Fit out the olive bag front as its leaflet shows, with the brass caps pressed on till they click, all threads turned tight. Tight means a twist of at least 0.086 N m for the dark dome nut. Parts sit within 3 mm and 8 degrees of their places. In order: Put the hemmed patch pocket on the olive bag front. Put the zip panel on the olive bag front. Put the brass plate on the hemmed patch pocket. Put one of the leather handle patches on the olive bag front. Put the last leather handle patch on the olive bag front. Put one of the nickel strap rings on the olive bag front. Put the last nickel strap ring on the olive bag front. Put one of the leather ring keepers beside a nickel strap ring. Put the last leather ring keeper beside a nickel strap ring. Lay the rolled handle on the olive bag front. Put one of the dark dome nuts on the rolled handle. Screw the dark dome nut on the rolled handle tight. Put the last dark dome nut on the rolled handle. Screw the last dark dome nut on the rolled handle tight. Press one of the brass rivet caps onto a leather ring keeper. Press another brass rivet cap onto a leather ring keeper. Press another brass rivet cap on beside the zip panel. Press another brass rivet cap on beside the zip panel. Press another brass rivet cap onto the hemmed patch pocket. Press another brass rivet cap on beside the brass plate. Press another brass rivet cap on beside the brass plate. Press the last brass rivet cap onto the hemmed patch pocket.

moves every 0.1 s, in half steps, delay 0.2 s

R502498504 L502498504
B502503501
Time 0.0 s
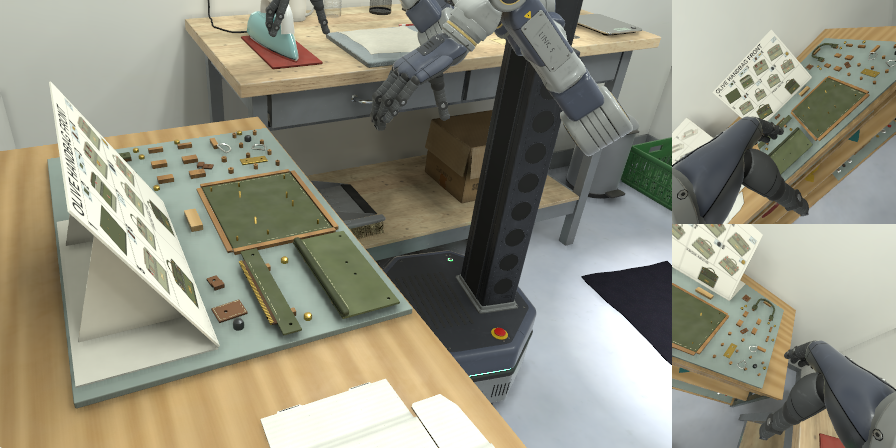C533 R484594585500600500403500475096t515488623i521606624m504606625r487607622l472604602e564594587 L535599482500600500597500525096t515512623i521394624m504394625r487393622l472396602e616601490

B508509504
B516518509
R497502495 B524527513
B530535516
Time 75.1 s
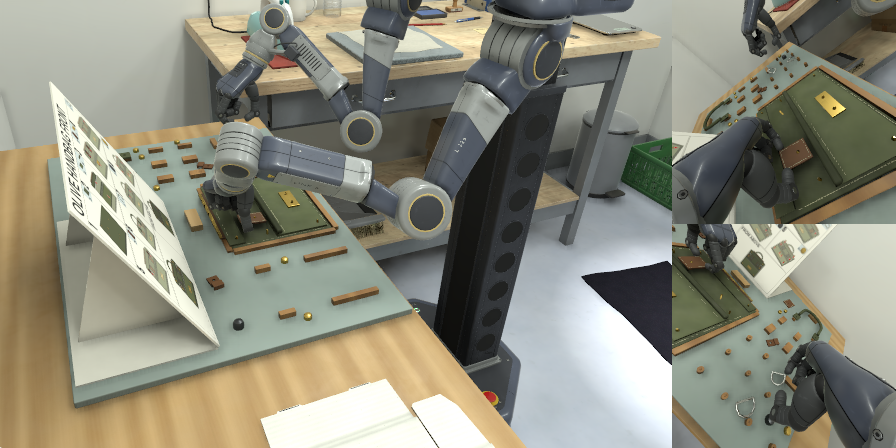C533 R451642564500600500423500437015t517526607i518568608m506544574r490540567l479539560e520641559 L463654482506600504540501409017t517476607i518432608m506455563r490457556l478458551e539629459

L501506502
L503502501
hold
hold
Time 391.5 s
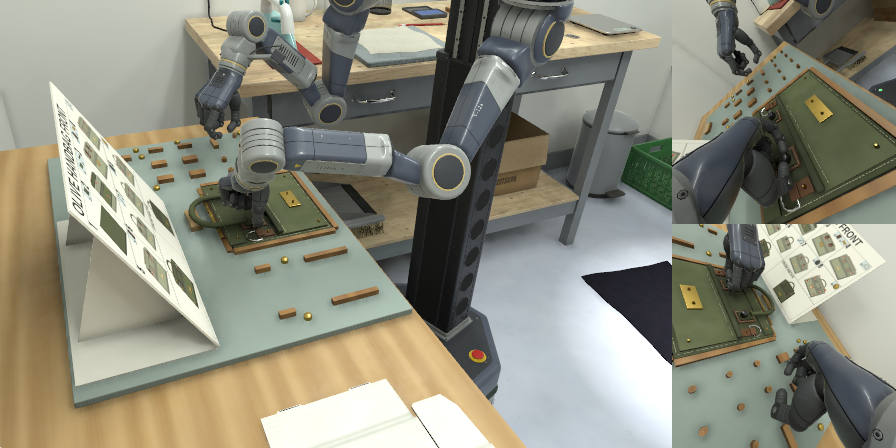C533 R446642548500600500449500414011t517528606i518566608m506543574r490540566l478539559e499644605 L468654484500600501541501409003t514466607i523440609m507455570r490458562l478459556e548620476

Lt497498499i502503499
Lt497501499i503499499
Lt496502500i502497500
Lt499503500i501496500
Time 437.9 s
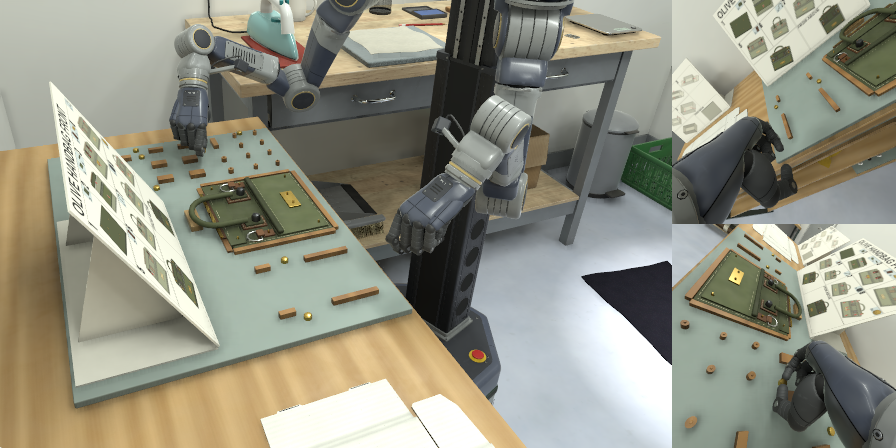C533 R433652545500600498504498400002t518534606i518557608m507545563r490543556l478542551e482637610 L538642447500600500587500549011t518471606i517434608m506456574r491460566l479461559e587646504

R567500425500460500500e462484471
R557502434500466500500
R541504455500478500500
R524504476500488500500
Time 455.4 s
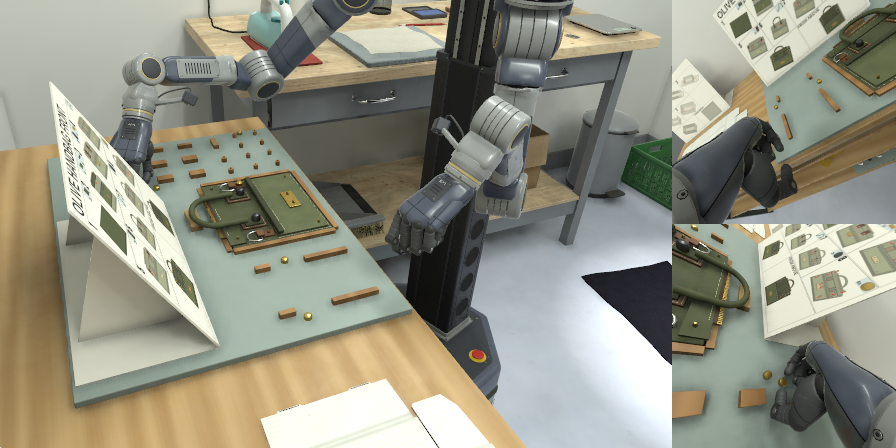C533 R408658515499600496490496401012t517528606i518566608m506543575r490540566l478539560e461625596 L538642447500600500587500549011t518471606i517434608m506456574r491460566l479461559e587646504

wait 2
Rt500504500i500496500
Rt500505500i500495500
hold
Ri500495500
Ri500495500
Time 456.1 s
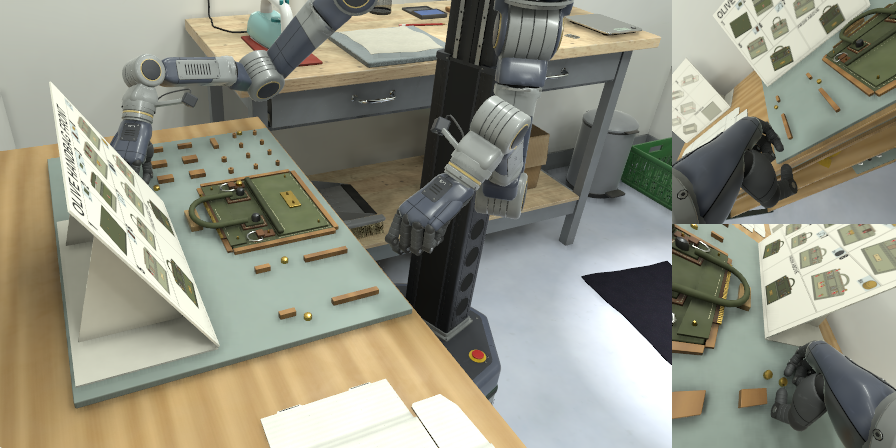C533 R408658515499600497490496401008t517530606i518563608m506543575r490540566l478539560e461625596 L538642447500600500587501549011t518471606i517434608m506456574r491460566l479461559e587646504

Rt500502500i500495500
Rt500502500i500495500
Rt500501499i500498499
Rt501506497i501494496m500500497r500500498l501500498
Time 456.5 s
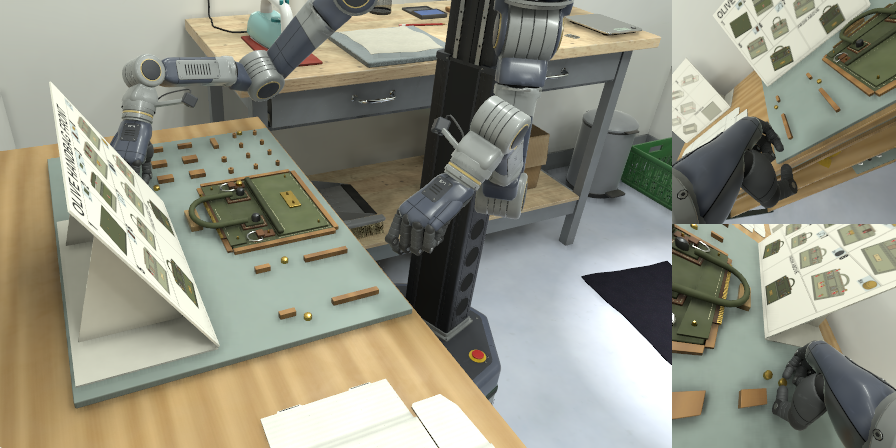C533 R408658514499600496490496401003t517533606i518558608m506543575r490540566l478539560e461625596 L538642447500600500587501549011t518471606i517434608m506456574r491460566l479461559e587646504

Rt502511494i503489493r500500497
Rt502513494i503488493m500500497l501500497
Rt502513494i502487493m500500497r500500497l501500497
Rt501514493m500500497r500500497
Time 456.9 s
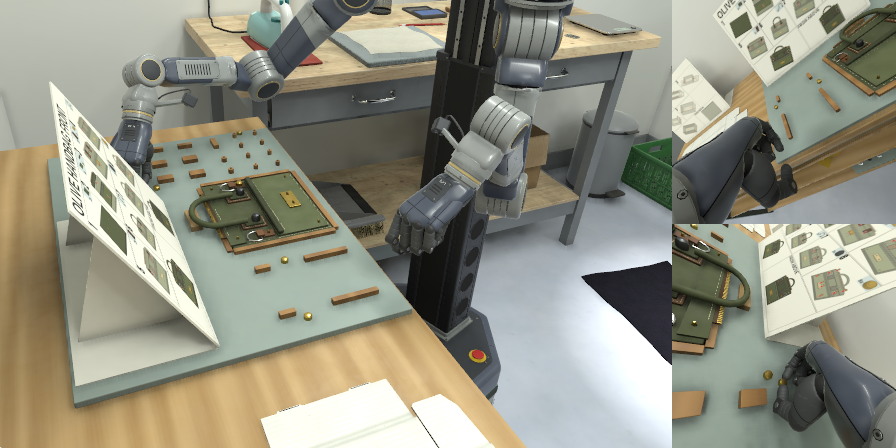C533 R408658514499600496490496401001t518534606i519557607m506543572r490540564l479539558e461625596 L538642447500600500587501549011t518471606i517434608m506456574r491460566l479461559e587646504

Rm500500497l501500498
Rt502514493m500500497r500500497l500500498
hold
R501496502i503486492m500500497r500501497l500500498
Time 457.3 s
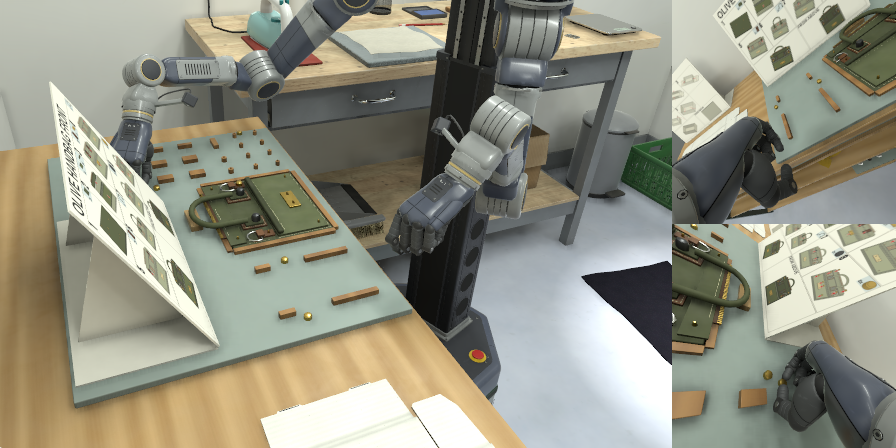C533 R408658514499600496490496401001t517534606i518557608m507543568r490540561l479539555e461625596 L538642447500600500587501549011t518471606i517434608m506456574r491460566l479461559e587646504

R503490501
R503480501m500500497r500501498l500501498
R501470502
R501466502
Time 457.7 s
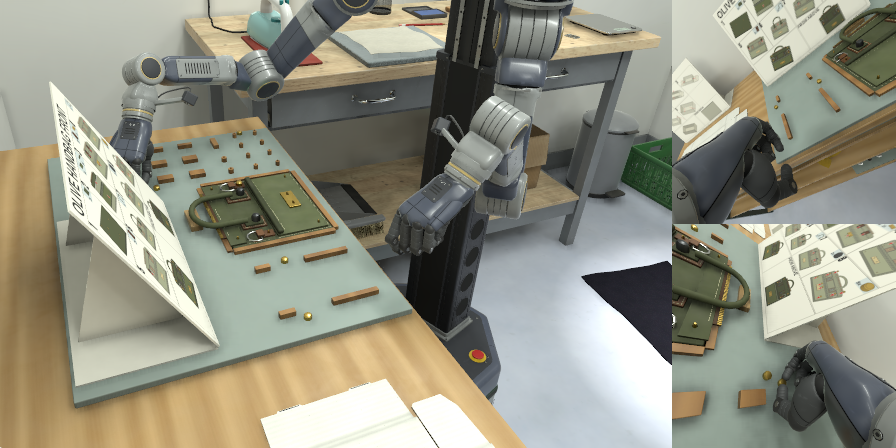C533 R408658515499600497490496401001t518534607i518557608m507543566r490541558l479539553e461625596 L538642447500600500587500549011t518471606i517434608m506456574r491460566l479461559e587646504

R505468502m500501499r499501499l500501499
R519472507500498500500
R538478515500496500500
R566488529502492499500m500501499r500502499l500501499
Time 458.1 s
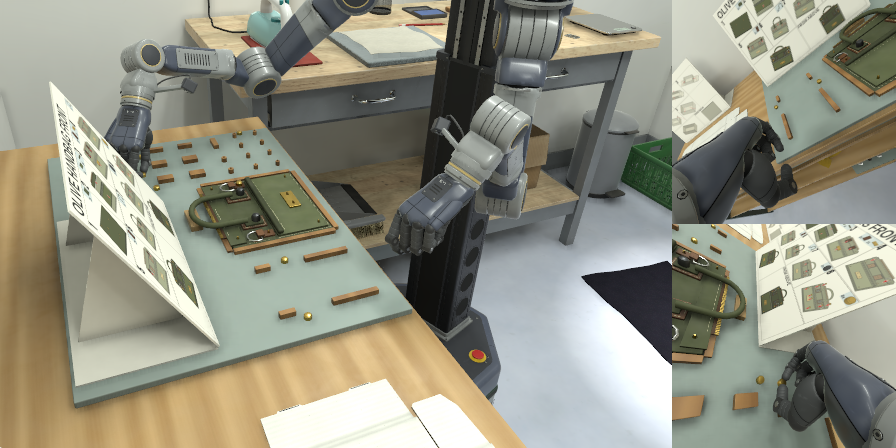C533 R409650515499600496490496401001t518534607i518557609m507544563r490542557l478541552e459623596 L538642447500600500587501549011t518471606i517434608m506456574r491460566l479461559e587646504

R588494538502490499500
R598498536502490499500e555538532
R600500526502490499500e553534524
R593500496502488499500
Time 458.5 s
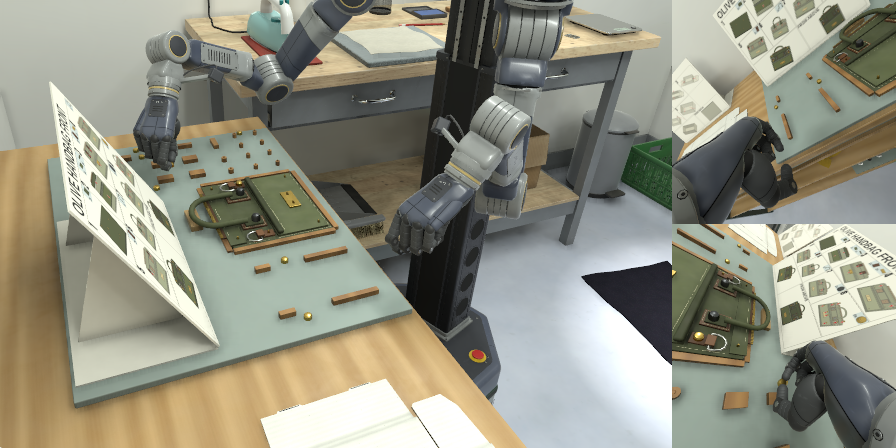C533 R424648522499600497496497400002t518534607i518557609m507545562r490543556l478542551e466629601 L538642447500600500587500549011t518471606i517434608m506456574r491460566l479461559e587646504

R584500463502488499500
R576500432502488499500
R571500412502488499500
R569500406502490499500
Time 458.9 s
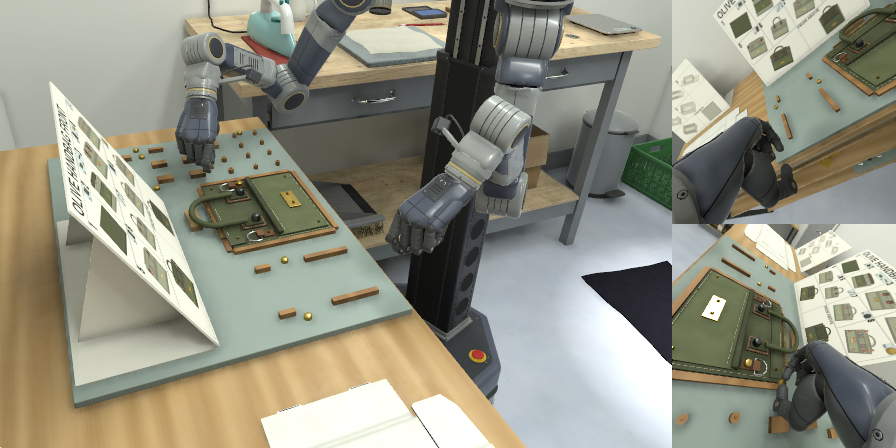C533 R444648518499600498504498400002t518534607i518557609m507545562r490543556l478542551e475635603 L538642447500600500587500549011t518471606i517434608m506456574r491460566l479461559e587646504

R568500409502490499500e468482446
R570498408500488500500e470478441
R568500409500490500500e478478433
R565502412500490500500e484478432
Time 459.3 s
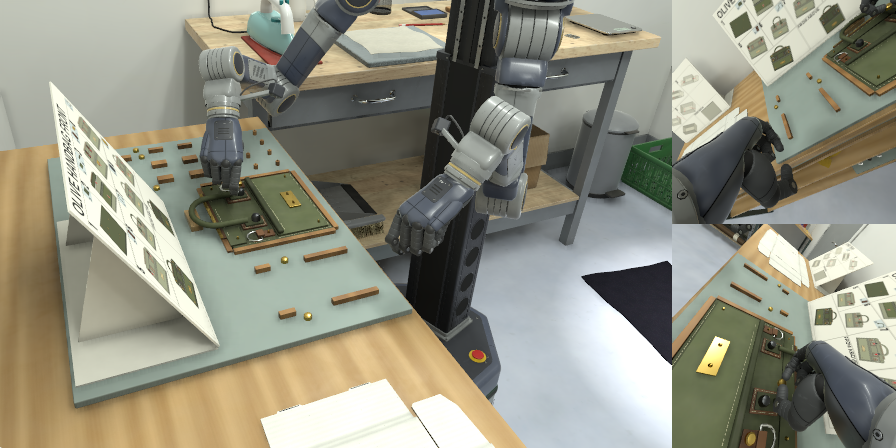C533 R459648497500600500513500401002t518534607i518557609m507545562r490543556l478542551e469632592 L538642447500600500587500549011t518471606i517434608m506456574r491460566l479461559e587646504

R559504422498490501500e490478436
R544512442498494501500
R526520466498496501500
R511520486
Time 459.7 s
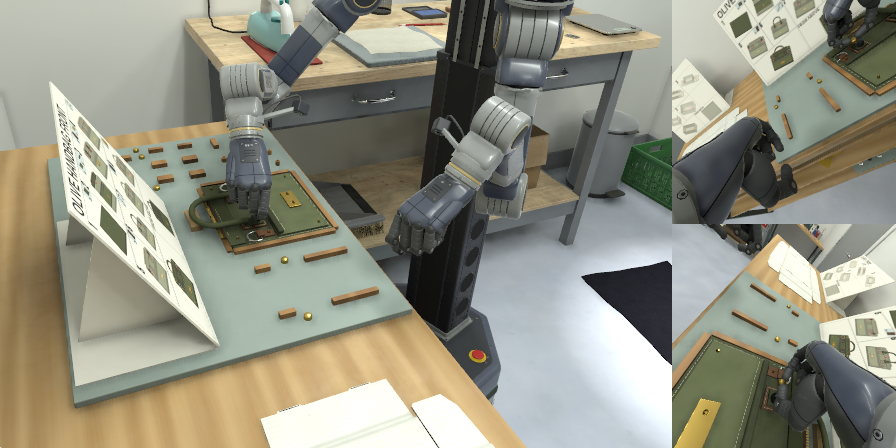C533 R473649479499600501520501402002t518534607i518557609m507545562r490543556l478542551e465627577 L538642447500600500587500549011t518471606i517434608m506456574r491460566l479461559e587646504

R504514498
R501508502
hold
hold
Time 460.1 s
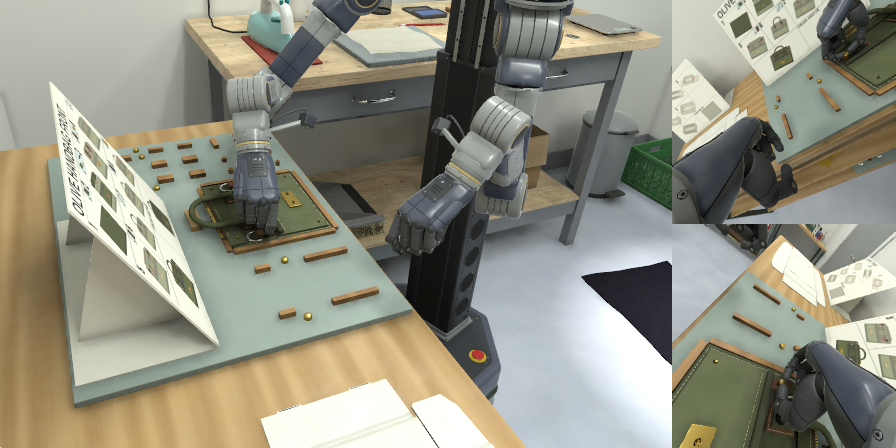C533 R475653476499600500521500402002t518534607i518557609m507545562r490543556l478542551e466627573 L538642447500600500587501549011t518471606i517434608m506456574r491460566l479461559e587646504

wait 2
R500500500
R500502500
R500504500
R500508500
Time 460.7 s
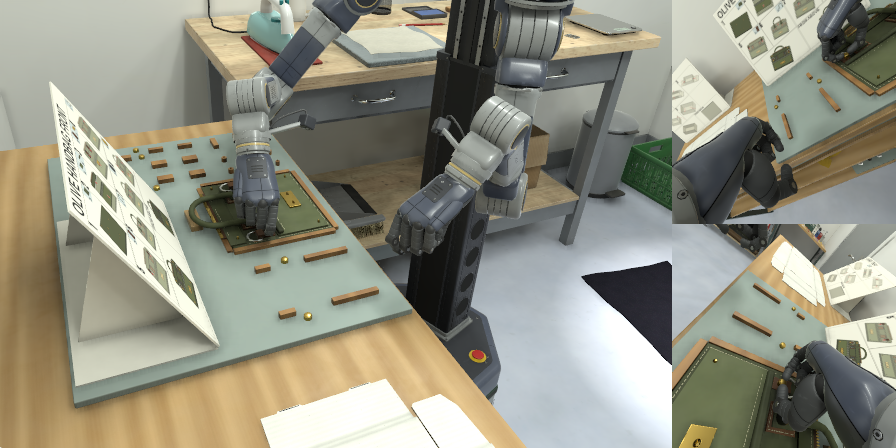C533 R475654475499600500521500402002t518534607i518557609m507545562r490543556l478542551e467627574 L538642447500600500587501549011t518471606i517434608m506456574r491460566l479461559e587646504

R501508502
R501508502
R501508502
R501510502
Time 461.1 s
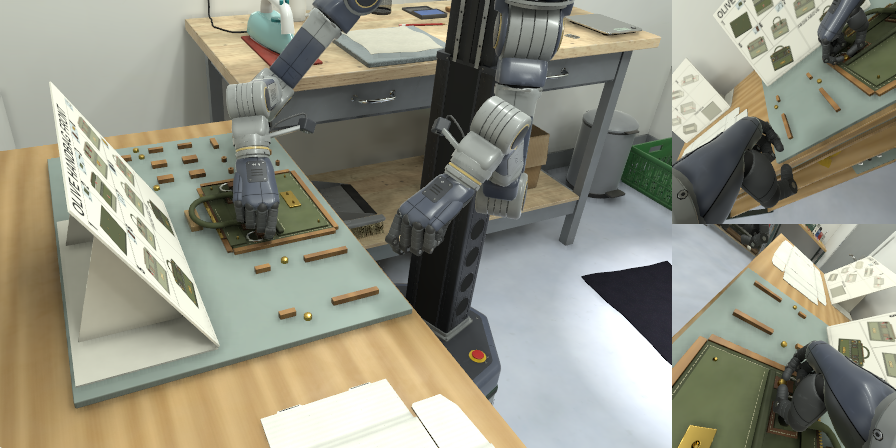C533 R475655475499600500521500402002t518534607i518557609m507545562r490543556l478542551e467628574 L538642447500600500587501549011t518471606i517434608m506456574r491460566l479461559e587646504

R499512503
hold
hold
R500500500500500500500
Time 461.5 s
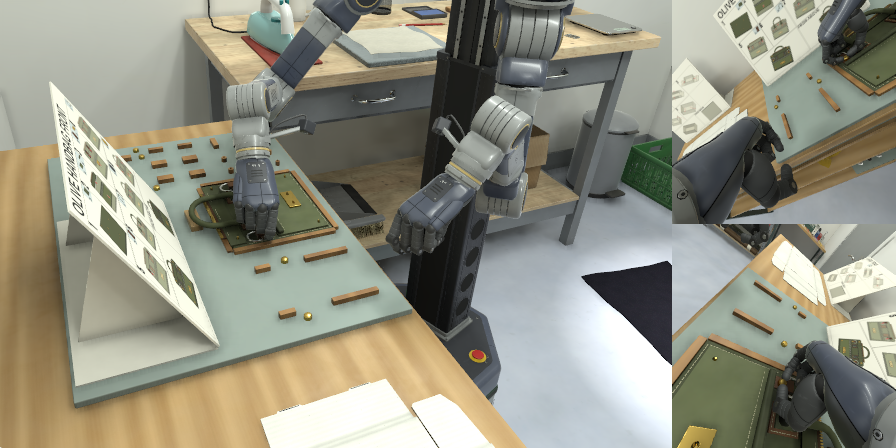C533 R475656475499600499521500402002t518534607i518556608m507545562r490543556l478542551e468628574 L538642447499600500587501549011t518471606i517434608m506456574r491460566l479461559e587646504

hold
hold
hold
R501498502
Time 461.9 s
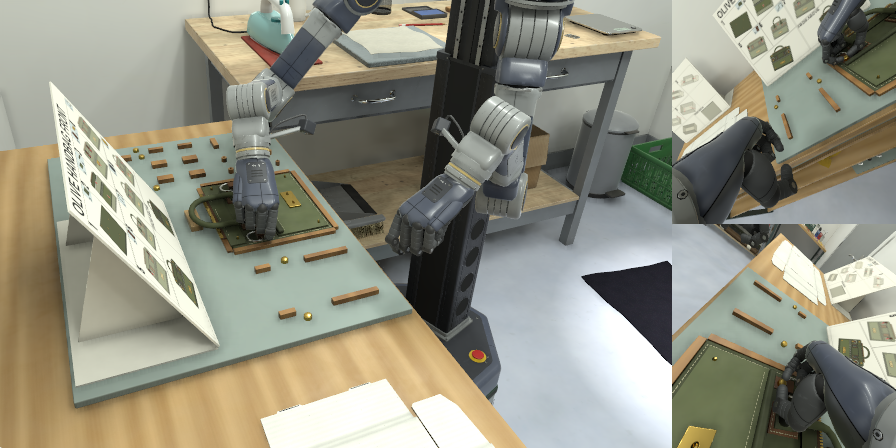C533 R475656475499600500521500402002t518534607i518556608m507545562r490543556l478542551e467628574 L538642447500600500587500549011t518471606i517434608m506456574r491460566l479461559e587646504

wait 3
Rt501513492i503487491
Rt500507497i501494496
Rt500499500i500500501
Rt500498500i500502500
Rt500496501i500503500
Rt500496501i500504499
hold
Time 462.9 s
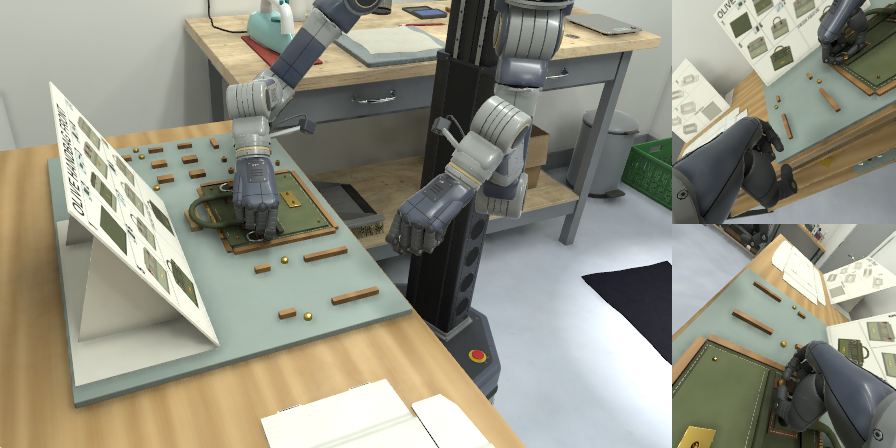C533 R475655475499600499521500402003t518533607i518557609m507545562r490543556l478542551e467628574 L538642447499600500587501549011t518471606i517434608m506456574r491460566l479461559e587646504

Rt500497500
Rt499498499
hold
R501500502
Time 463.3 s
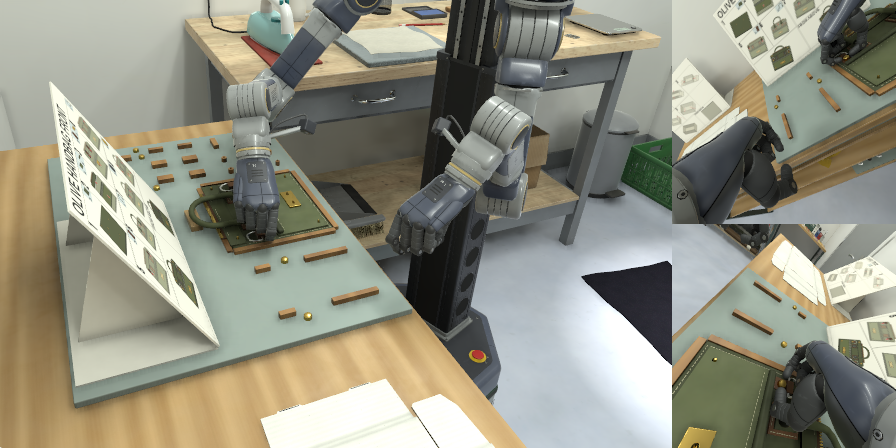C533 R475655475499600500521500402009t519529607i518561608m507545562r490543556l478542551e467628574 L538642447499600500587501549011t518471606i517434608m506456574r491460566l479461559e587646504

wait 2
R499500503 L489502494t500501500
R498500505502500499500 L473506484500502500500
R497490508 L453510469498504501500
R495478513500504500500 L436514457499504503500
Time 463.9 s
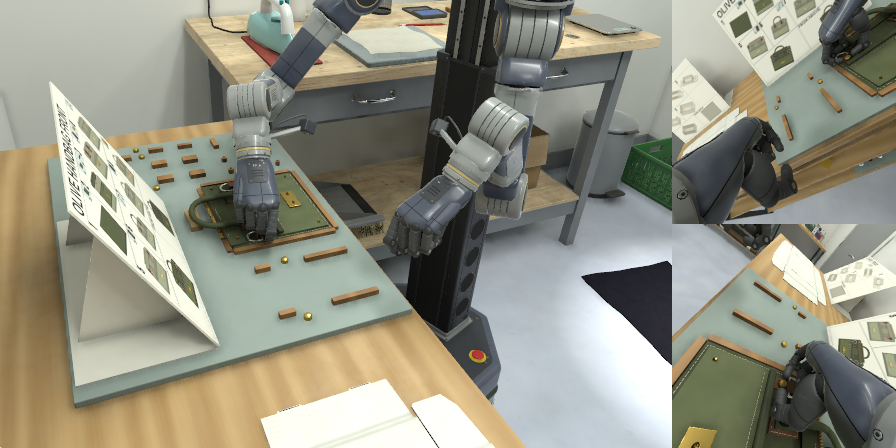C533 R475656475499600500521500402009t518529606i518561608m507545562r490543556l478542551e468628574 L536643445500600500588500548011t518471606i517434608m506456574r491460566l479461559e587646503

R486474535498510501500 L427516452499504503500
R478476561500518500500t500502500i499502500m500499504r500498504l501498503 L424518449499504503500
R468482588500524500500t500503500m500498507r500499503l500499503 L422518450497506503500
R460486604500530500500i500501500m500499508r500498507l501498506 L422516450497506503500
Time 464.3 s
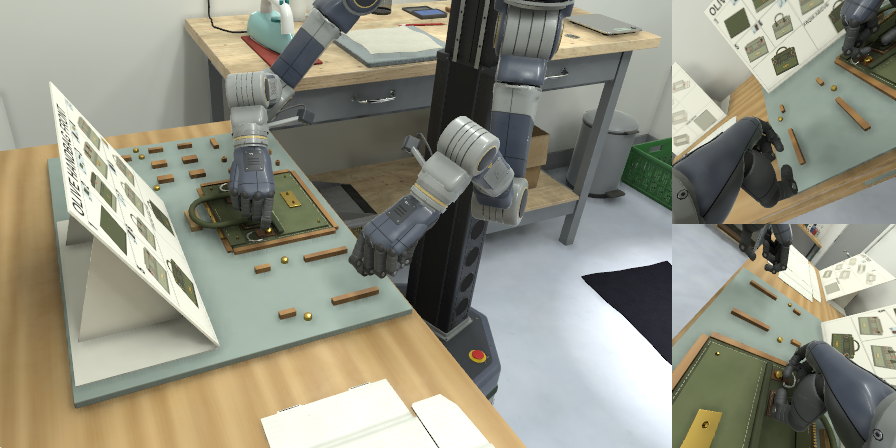C533 R473652479499600500517500402010t518528607i518561608m507545562r490543556l478542551e467629576 L524646437499600500589501546012t518472606i517434608m506456574r491460566l479461559e583643494

R457488611502532499500t500502500m500499507r500499504l500499504 L424516451497504503500
R455488611502532499500m500500505r500500504e547528564 L431516455497504503500
R455488611502532499500r500500502l500500502 L448512464
R457488611502532499500r500500502 L468506478
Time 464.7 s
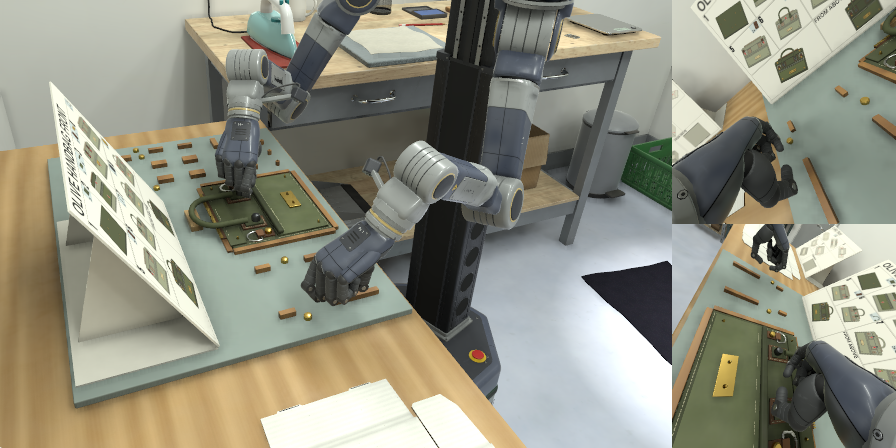C533 R463648503500600500492500400007t518531607i518562608m507543571r490541562l478540556e476637592 L505650424497600499591503542012t518472606i517434608m506456574r491460566l479461559e577638483

R457486612502532499500m500500501r500500502l501500502 L484502490
R457486612502532499500r500500502
R457488608502530499500r500499501
R461490597502528499500r500499501l500500501
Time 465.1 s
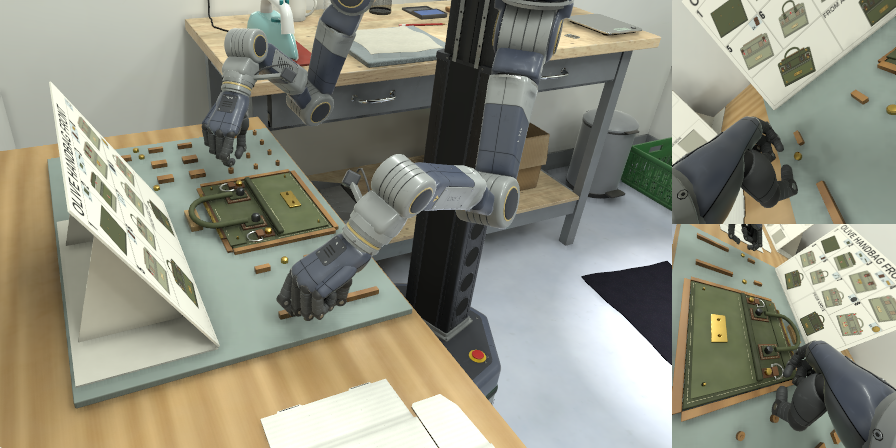C533 R453645528500600499468499405006t518532607i518562608m507543574r490541565l479540558e490643602 L498652419497600499591503541012t518472606i517434608m506456574r491460566l479461559e573635479

R470492573502522499500
R481496549503514501500
R491498524e496498511
R499498507502502499500e492496510
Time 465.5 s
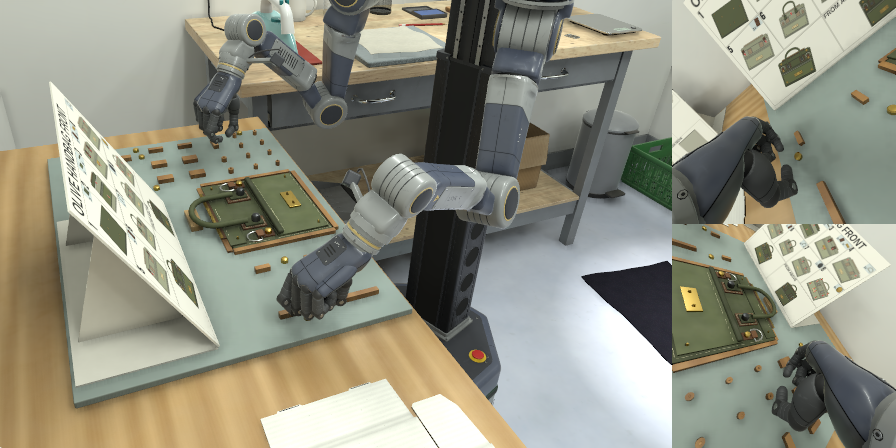C533 R446643545500600499451499413006t518532607i518562608m507543574r490540566l479539559e499645604 L498652419496600499591504541012t518472606i517434608m506456574r491460566l479461559e573635479

hold
R501500502
hold
L502498504500494500500
L502498504500482500500
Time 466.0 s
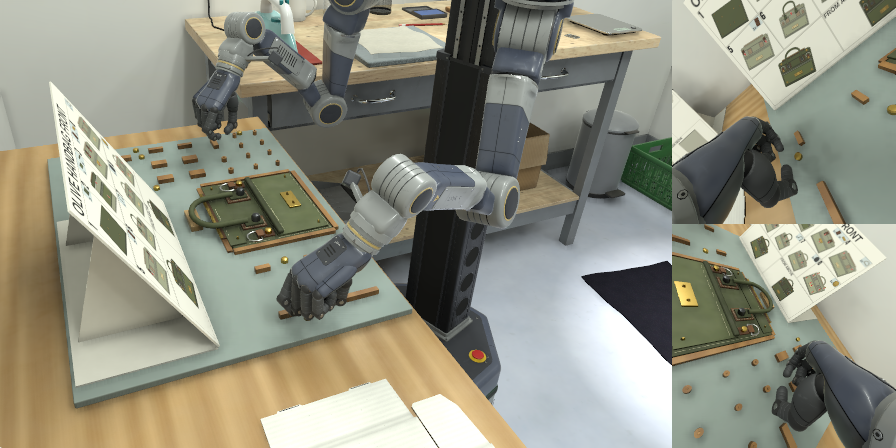C533 R444643548501600500449501414006t518532607i518562608m507543574r490540566l478540560e499644605 L498652419496600499591504541012t518472606i517434608m506456574r491460566l479461559e573635479

L503498505500468500500
L503498507500458500500
L502496508498454501500
L501498506500454500500
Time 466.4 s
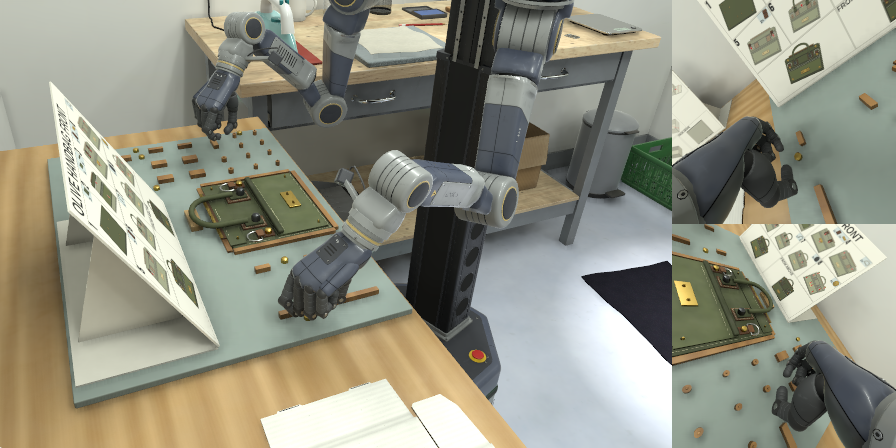C533 R444643548501600501449501414006t518532607i518562608m507543574r490540566l478540560e499644605 L499652420497600498585504553012t518472606i517434608m506456574r491460566l479461559e573636481

L501498506500464500500
L502498504499476498500
hold
L503498501500498500500
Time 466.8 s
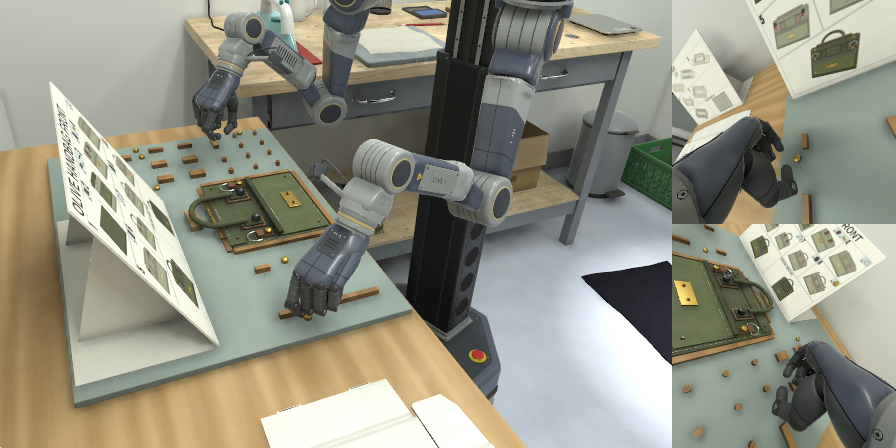C533 R444643548501600500449501414006t518532607i518562608m507543574r490540566l478540560e499644605 L499652421497600497563504578012t518472606i517434608m506456574r491460566l479461559e571638485

hold
hold
L500498500500508500500
L500500500500518500500
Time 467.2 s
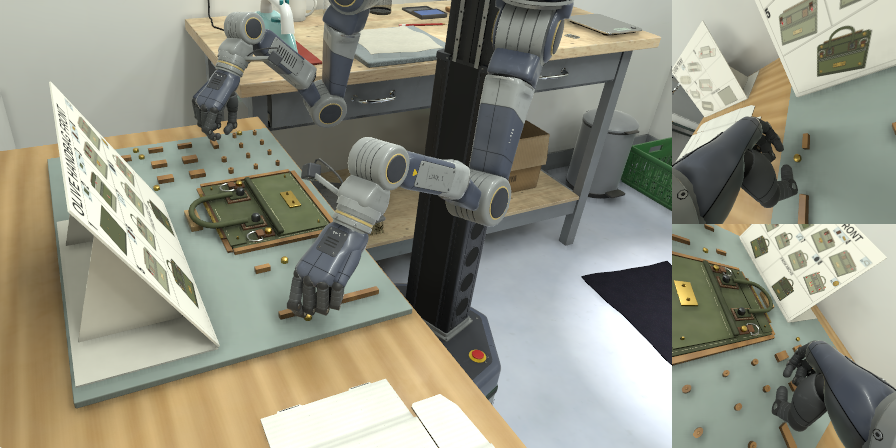C533 R444643548501600501449501414006t518532607i518562608m507543574r490540566l478540560e499644605 L499652421498600497559504581012t518472606i517434608m506456574r491460566l479461559e571638485

L499500498500530500500
L498498496500542500500
L498498496500548500500
L498498496500546500500
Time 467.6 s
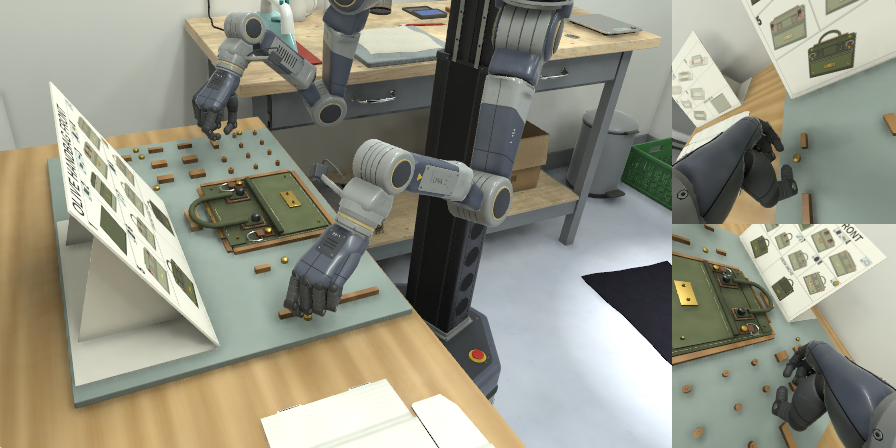C533 R444643548501600500449501414006t518532607i518562608m507543574r490540566l478540560e499644605 L498652421498600497569503572012t518472606i517434608m506456574r491460566l479461559e571637484

L499500498501536502500
L500498500501522502500
L501498502500510500500
L501498502500504500500
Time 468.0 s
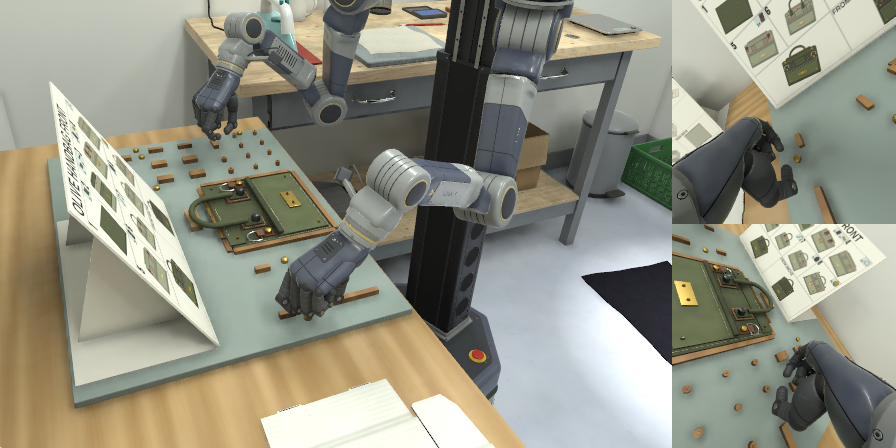C533 R444643548501600500449501414006t518532607i518562608m507543574r490540566l478540560e499644605 L498652420497600498589503545012t518472606i517434608m506456574r491460566l479461559e572635480

hold
hold
L503498501500490500500
L503498503500480500500
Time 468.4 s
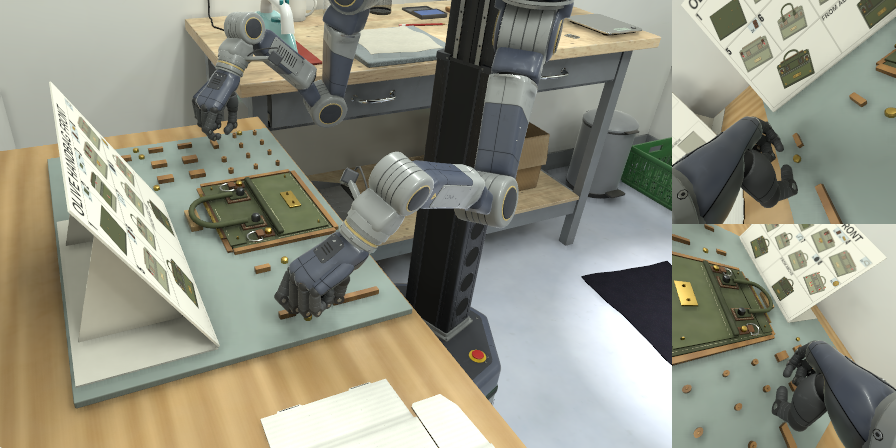C533 R444643548501600500449501414006t518532607i518562608m507543574r490540566l478540560e499644605 L498652420497600499591503541012t518472606i517434608m506456574r491460566l479461559e572635479

L504500505500468500500
L504500505500458500500
L504498505498452501500
L504498505498454501500
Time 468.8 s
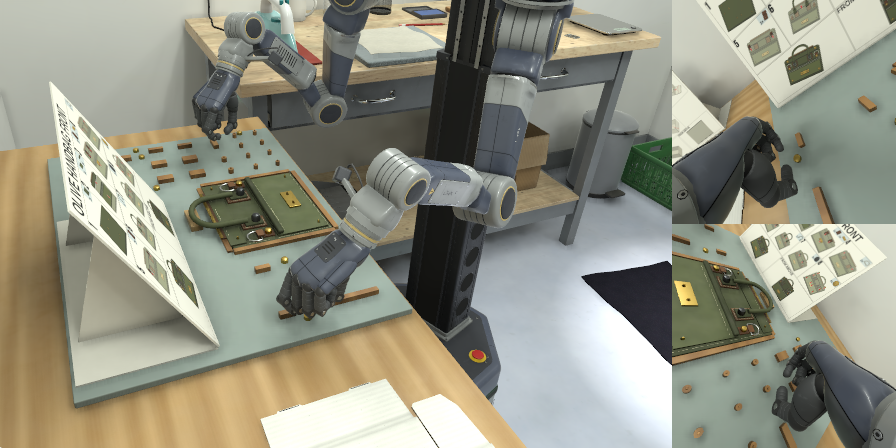C533 R444643548501600501449501414006t518532607i518562608m507543574r490540566l478540560e499644605 L498652420497600499584503554012t518472606i517434608m506456574r491460566l479461559e572636481

L503498503500464500500e495502504
L503500503502476499500
hold
L501498502499498498500
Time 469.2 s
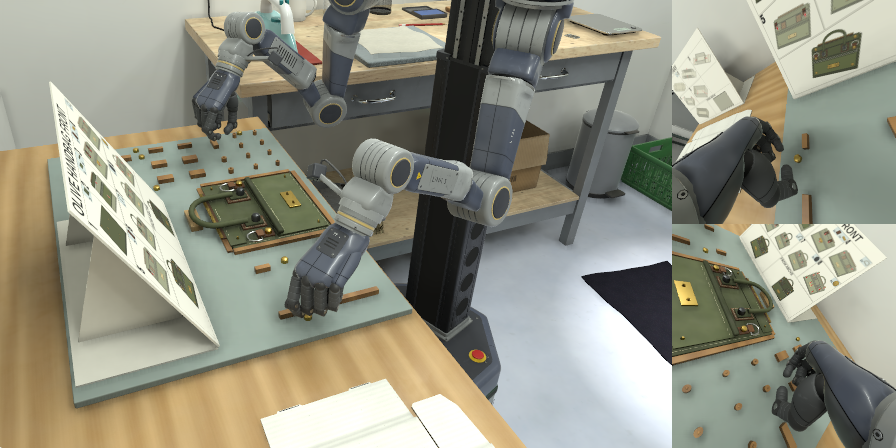C533 R444643548501600500449501414006t518532607i518562608m507543574r490540566l478540560e499644605 L499652421497600497562504578012t518472606i517434608m506456574r491460566l479461559e571638485

hold
hold
L499504503
L495510504
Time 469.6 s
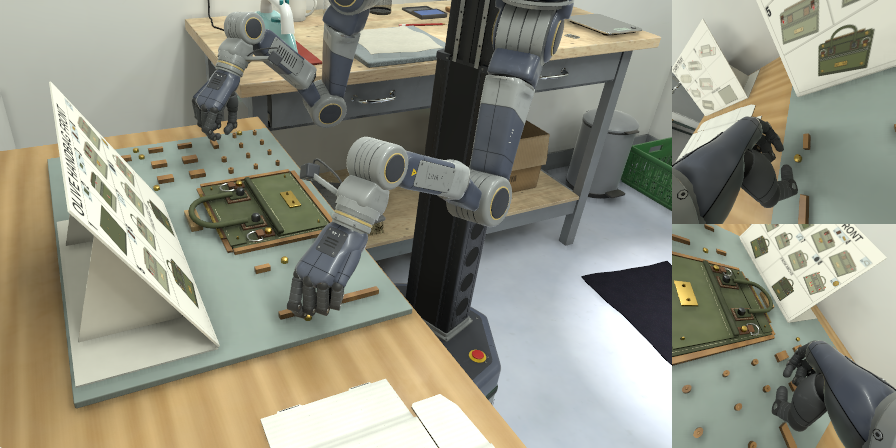C533 R444643548501600501449501414006t518532607i518562608m507543574r490540566l478540560e499644605 L499652421498600497558503581012t518472606i517434608m506456574r491460566l479461559e571637485

L492516506499500503500
L492520506
L495520504
L499516503
